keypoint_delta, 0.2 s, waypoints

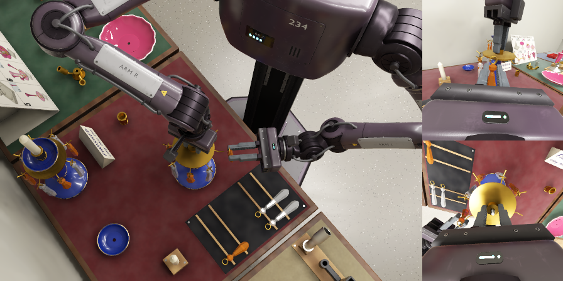R -29 1155 385, 0 100 0, -88 0 48, 25. L 75 1183 375, -99 -2 -10, -10 0 100, 17. Base. Camera 1387, 1 95 33, 100 -2 0

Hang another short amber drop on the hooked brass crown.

R501500500476499512521499488 L501500500501501483497501517
